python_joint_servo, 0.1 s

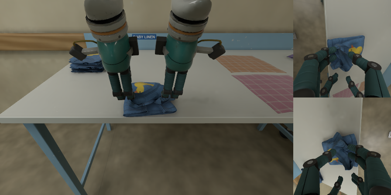R joints 118 34 -125 102 -104 39 103, 507 -58 886, 39 4 -92, -92 5 -39, 28, tips 0 -23 146, 12 22 147, -12 22 146. L joints 102 41 -103 104 -112 56 96, 498 50 887, 38 -7 -92, 92 3 38, 28, tips 0 23 145, 12 -22 147, -12 -22 147. Torso joints 483. Base. Head 0 34. Camera 196 0 1057, 83 0 -56, 0 -100 0
right.servo_j([2.066, 0.594, -2.181, 1.788, -1.817, 0.676, 1.800])
right.gripper.move(0.028)
right.move_thumb(0.000, -0.023, 0.146)
right.move_index(0.012, 0.022, 0.147)
right.move_middle(-0.012, 0.022, 0.146)
left.servo_j([1.784, 0.724, -1.801, 1.822, -1.960, 0.979, 1.669])
left.gripper.move(0.028)
left.move_thumb(0.000, 0.023, 0.145)
left.move_index(0.012, -0.022, 0.147)
left.move_middle(-0.012, -0.022, 0.147)
torso.move(0.483)
base.move(0.000, 0.000, 0.000)
head.move(0.001, 0.599)

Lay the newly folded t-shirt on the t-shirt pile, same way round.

right.servo_j([2.026, 0.597, -2.123, 1.635, -1.470, 0.712, 1.414])
right.gripper.move(0.060)
right.move_thumb(0.000, -0.039, 0.146)
right.move_index(0.012, 0.038, 0.146)
right.move_middle(-0.012, 0.038, 0.146)
left.servo_j([1.784, 0.712, -1.769, 1.718, -1.738, 0.983, 1.470])
left.gripper.move(0.060)
left.move_thumb(0.000, 0.039, 0.145)
left.move_index(0.012, -0.038, 0.147)
left.move_middle(-0.012, -0.038, 0.147)
head.move(0.001, 0.597)
